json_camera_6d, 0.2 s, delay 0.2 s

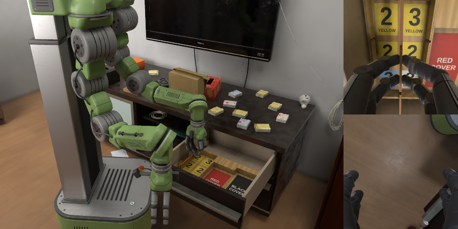R -31 294 989, 0 88 47, 8 -47 88, 126, tips 18 -74 147, 18 74 147, -18 74 147, -18 -74 147. L 114 178 1441, 0 88 47, 80 28 -52, 0, tips 18 6 146, 18 -7 146, -18 -6 146, -18 7 146. Base. Camera 1271, 0 -88 -47
{"right": {"position": [-0.031, 0.294, 0.989], "rotation": [-0.997, -0.037, 0.066, 0.076, -0.472, 0.878], "gripper": 0.126, "thumb": [0.018, -0.074, 0.147], "index": [0.018, 0.074, 0.147], "middle": [-0.018, 0.074, 0.147], "ring": [-0.018, -0.074, 0.147]}, "left": {"position": [0.114, 0.178, 1.441], "rotation": [0.594, -0.379, 0.710, 0.804, 0.282, -0.523], "gripper": 0.000, "thumb": [0.018, 0.006, 0.146], "index": [0.018, -0.007, 0.146], "middle": [-0.018, -0.006, 0.146], "ring": [-0.018, 0.007, 0.146]}, "base": [0.000, 0.000, 0.000]}

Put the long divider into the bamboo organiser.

{"right": {"position": [-0.031, 0.295, 0.989], "rotation": [-0.997, -0.036, 0.067, 0.076, -0.471, 0.879], "gripper": 0.126, "thumb": [0.018, -0.074, 0.147], "index": [0.018, 0.074, 0.147], "middle": [-0.018, 0.074, 0.147], "ring": [-0.018, -0.074, 0.147]}, "left": {"position": [0.108, 0.204, 1.452], "rotation": [0.595, -0.378, 0.709, 0.804, 0.279, -0.525], "gripper": 0.000, "thumb": [0.018, -0.017, 0.132], "index": [0.018, 0.026, 0.124], "middle": [-0.018, 0.026, 0.124], "ring": [-0.018, -0.025, 0.125]}, "base": [0.000, 0.000, 0.000]}
